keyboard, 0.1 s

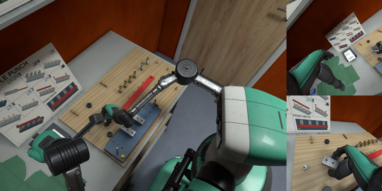R -113 936 475, -34 94 -7, -24 -1 97, 41, tips 15 18 125, 24 75 126, 6 75 126, -10 40 66, -21 39 60. L -188 593 192, 0 100 0, 83 0 -56, 96, tips 15 12 123, 21 -106 124, 4 -106 125, -13 -107 122, -28 -104 102. Base. Camera 1813, 7 83 56, 100 -8 0

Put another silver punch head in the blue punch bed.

R> x3 thumb 0 3 0 index 0 -3 0 middle 0 -3 0
